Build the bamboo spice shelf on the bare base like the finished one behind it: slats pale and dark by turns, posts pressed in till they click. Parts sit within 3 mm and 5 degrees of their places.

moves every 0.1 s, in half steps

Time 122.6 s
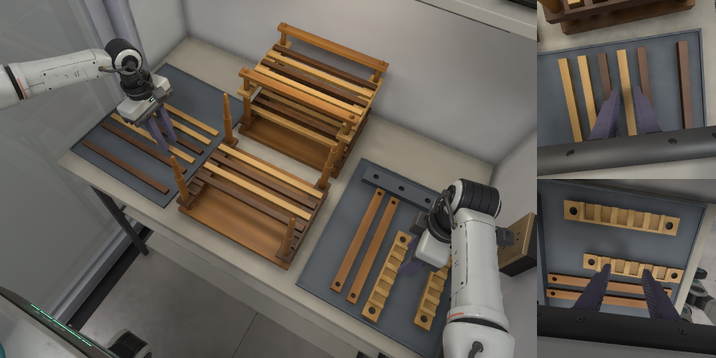C559 R579689316500600500451500413053e551610247 L438702396518598489448500414024e370622356

L500526500
L500522500
L500520500
L500512500
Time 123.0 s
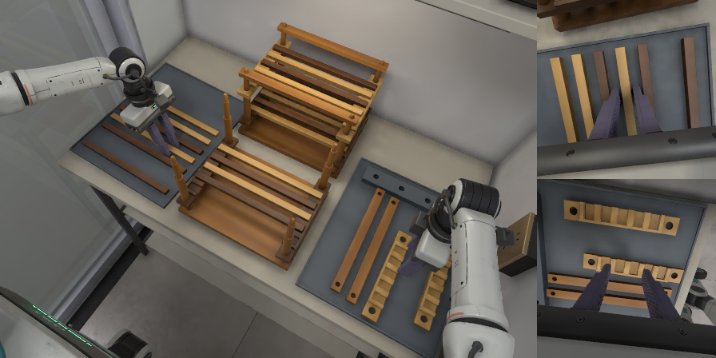C559 R579689316500600500451500413053e551610247 L439708396518598489448500415024e371625356

hold
hold
L499500501500500500476
hold
L500500500
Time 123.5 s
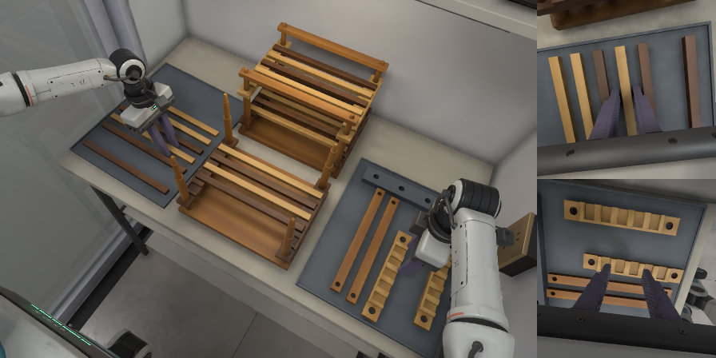C559 R579689316500600500451500413053e551610247 L438708397518598489448500415024e371625356

hold
hold
hold
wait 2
L500480500
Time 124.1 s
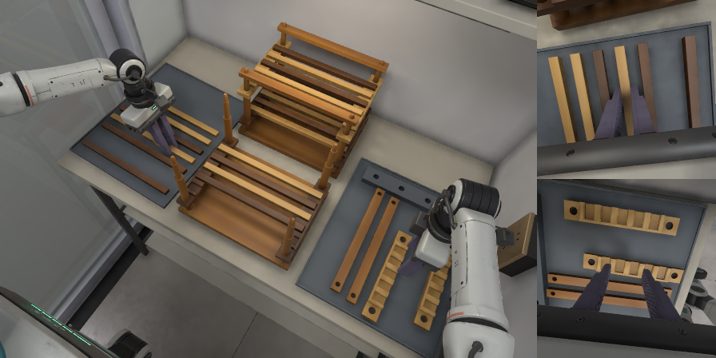C559 R579689316500600500451500413053e551610247 L438708396518598489448500415015e371625356

L501460499
L505444493
L511436482
L530430468499498501500
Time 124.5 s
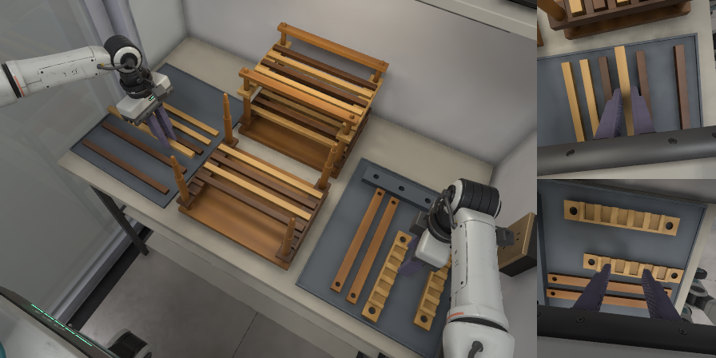C559 R579689316500600500451500413053e551610247 L439699395518598490448500415015e369620356

L549428453
L567438446
L578450446500498500500
L584464446e555476496
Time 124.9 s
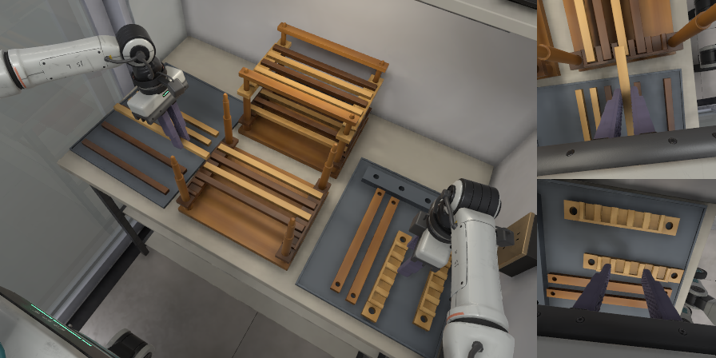C559 R579689316500600500451500413053e551610247 L453683384517598489450500414015e375613356

L588474445e563476492
L589484444e566490489
L588492442500498500500e567494485
L587502438
